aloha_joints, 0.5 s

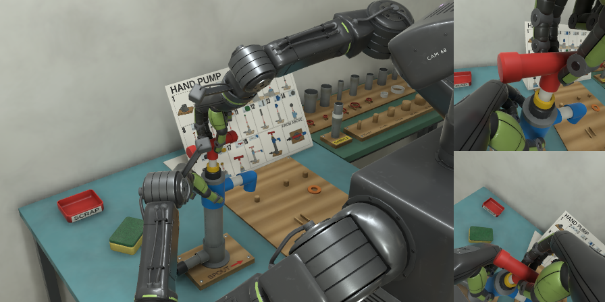R joints 113 4 -97 91 76 -85 90, 489 77 321, 0 0 -100, 100 -5 0, 16, tips 15 30 124, 23 60 126, 7 61 125, -10 40 63, -21 39 57. L joints 32 36 -26 113 61 -64 49, 490 84 206, -8 -71 -70, -99 13 -1, 27, tips 15 -17 124, 15 -75 125, 6 -44 68, -10 -40 60, -21 -39 54. Torso joints 451. Base. Camera -280 652 902, 66 -53 -53, -63 -78 0
[0.554, 0.632, -0.456, 1.974, 1.073, -1.121, 0.853, 0.29, 0.015, -0.017, 0.124, 0.015, -0.075, 0.125, 0.006, -0.044, 0.068, -0.010, -0.040, 0.060, -0.021, -0.039, 0.054, 1.981, 0.075, -1.686, 1.585, 1.328, -1.475, 1.578, 0.16, 0.015, 0.030, 0.124, 0.023, 0.060, 0.126, 0.007, 0.061, 0.125, -0.010, 0.040, 0.063, -0.021, 0.039, 0.057, 0.451, 0.000, 0.000, 0.000]

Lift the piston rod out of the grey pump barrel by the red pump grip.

[0.554, 0.632, -0.457, 1.973, 1.073, -1.121, 0.853, 0.13, 0.017, -0.040, 0.120, 0.018, -0.053, 0.120, 0.006, -0.044, 0.064, -0.010, -0.040, 0.058, -0.021, -0.040, 0.052, 2.065, 0.064, -1.590, 1.478, 1.415, -1.559, 1.457, 0.01, 0.017, 0.050, 0.117, 0.022, 0.049, 0.122, 0.006, 0.052, 0.121, -0.010, 0.040, 0.059, -0.021, 0.040, 0.053, 0.451, 0.000, 0.000, 0.000]
